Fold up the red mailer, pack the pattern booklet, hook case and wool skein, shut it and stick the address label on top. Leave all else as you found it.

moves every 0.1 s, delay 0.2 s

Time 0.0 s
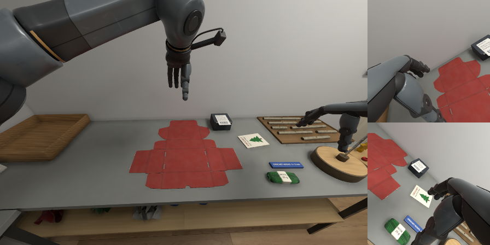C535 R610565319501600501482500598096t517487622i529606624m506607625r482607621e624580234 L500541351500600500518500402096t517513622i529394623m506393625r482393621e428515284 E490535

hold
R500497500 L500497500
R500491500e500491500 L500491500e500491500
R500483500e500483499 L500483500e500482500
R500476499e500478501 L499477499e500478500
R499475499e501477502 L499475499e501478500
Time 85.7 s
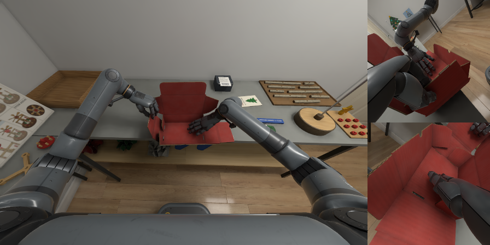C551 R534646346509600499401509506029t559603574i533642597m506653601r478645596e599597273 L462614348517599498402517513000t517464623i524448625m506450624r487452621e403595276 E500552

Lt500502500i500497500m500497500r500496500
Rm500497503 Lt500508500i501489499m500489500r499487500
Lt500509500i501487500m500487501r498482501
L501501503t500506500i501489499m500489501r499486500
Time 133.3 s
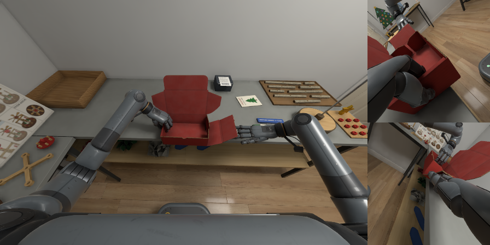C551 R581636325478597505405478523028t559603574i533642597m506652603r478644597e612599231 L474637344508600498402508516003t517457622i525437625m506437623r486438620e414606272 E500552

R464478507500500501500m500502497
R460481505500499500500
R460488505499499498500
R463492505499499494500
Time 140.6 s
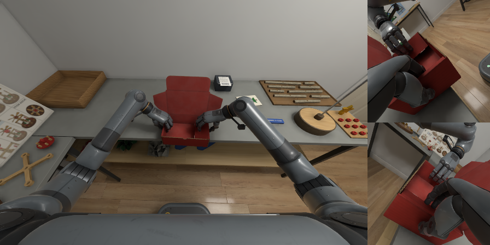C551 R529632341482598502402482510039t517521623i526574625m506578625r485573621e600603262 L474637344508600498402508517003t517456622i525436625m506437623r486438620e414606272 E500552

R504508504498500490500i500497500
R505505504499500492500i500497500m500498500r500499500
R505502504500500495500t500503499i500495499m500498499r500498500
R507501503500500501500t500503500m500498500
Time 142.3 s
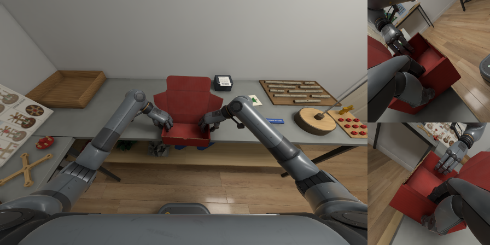C551 R533635341492600501401492511017t517534622i525567625m506569624r485570621e601601263 L474636344508600498402508516003t517456622i525436625m506437623r486438620e414606272 E500552

R502500500500500500500t502513495i499487496
Rt502514495i499486496m500494498r500498500
Rt502515495 L498502500
Rt502516494i499485496r500497499
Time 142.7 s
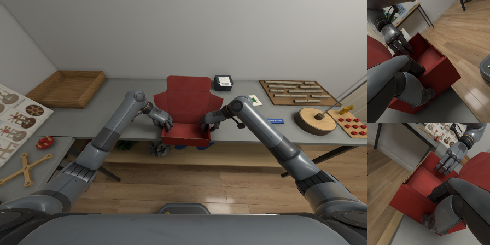C551 R533635341491600501401491510016t518535622i525567625m506569624r485569621e601601263 L475636344508600498402509516003t517456622i525436625m506436623r486438620e414606272 E500552

hold
R502500500t502518493i499484495m500493498r500497499 L498502500
hold
Rt503520492i499483495
hold
Rt503522491i499482494m500492497 L498502500
R502498500500500499500t502518493i499484495m500493498
R502494500500501497500t502513495i499487496m500495498r500498500
R502492501500501496500t501509497i499489497m500496499r500499500
R503492501500500496500t501506498i499491498m500497499
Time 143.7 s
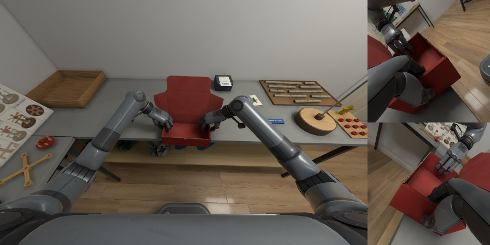C551 R533634341492600501401492510016t518536622i525567625m506569624r485569621e601601263 L475637344508600498402509517003t517456622i525436625m506436623r486438620e414606272 E500552

R503495501t501504499i499492498
R503498501t501503499
Rt501502499i499492498m500497499r500499500 Lt504476487i498521492m500507497
Rt500501499i499493498
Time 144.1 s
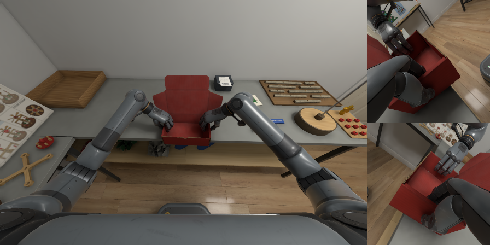C552 R534632341496600500401496510017t518535622i525568625m506570625r485570621e601599265 L475636344509600498402509517003t517456622i525436625m506436623r486438620e414606272 E500552

Rt500502499i499492498
Rt501511496i499487496m500494498r500497499
Rt502522492i498481494m500491497r500495499
Rt503525489i498478492m500489496
hold
Ri498478492m500489496r500495499
hold
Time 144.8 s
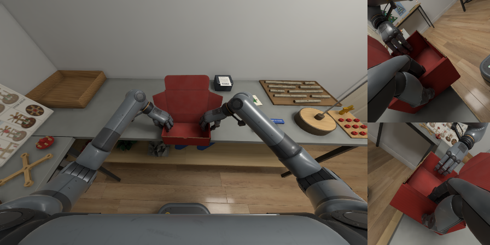C551 R534632341496600500401496510015t518537621i525568625m506569624r485569621e601599265 L475636344509600498402509517003t517456622i525436625m506436623r486438620e414606272 E500552

Rr500495499
hold
hold
Ri498481494r500496499
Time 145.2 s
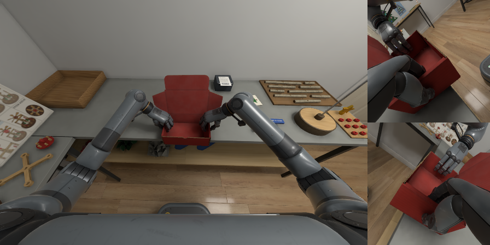C551 R534632341496600501401496510012t518538621i525566624m506567624r486568621e601599265 L475637344509600498402509517003t517456622i525436625m506436623r486438620e414606272 E500552

hold
hold
Rt504523489i498481493m500492497
hold
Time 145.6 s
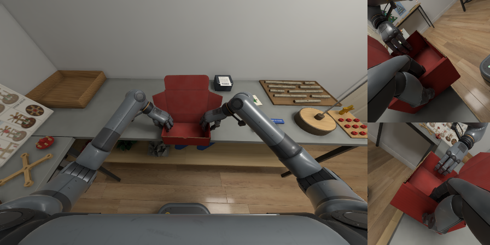C551 R534632341496600501401496510009t518539621i525564624m506565623r486566621e602599265 L475637344509600498402509516003t517456622i525436625m506436623r486438620e414606272 E500552

hold
hold
hold
R501503500500500503500t503517493i499485495m500494498
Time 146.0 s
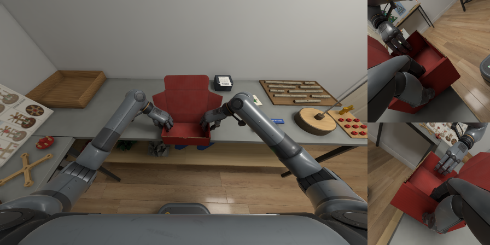C551 R534632341496600501401496510008t518540621i525563624m506564623r486565620e601599265 L475637344509600498402509516003t517456622i525436625m506436623r486438620e414606272 E500552

R502507500501500508500t502511496i499488496m500496499r500499500
R503511500501501514500t502507498i499491498m500497500
R504513500501501517500t501504499i500493498m500499500
R504515500502500517500t501503500i500494499
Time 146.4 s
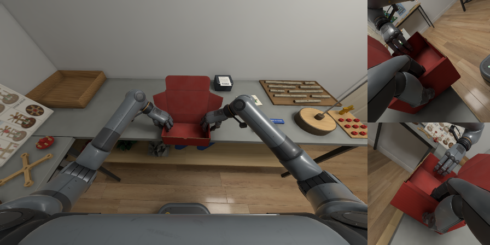C551 R534634341488599501401488510007t518540621i525562624m506564623r486565620e602601263 L475637344509600498402509516003t517456622i525436625m506436623r486438620e414606272 E500552

R504519500502500515500t501501500i500495498
R504519500501500513500t501500500r500499500
R504516500500501510500i500495499m500499500r500499500
R504515500500501506500t499502499
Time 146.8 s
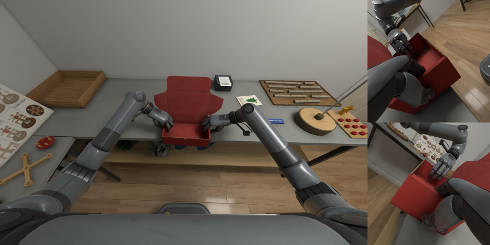C551 R535639341464593504407464509009t518538622i525563624m506565624r486566621e600606257 L475637344508600498402509516003t517456622i525436625m506436623r486438620e414606272 E500552

Rt499502499
Rt499502500i499493499
hold
hold
hold
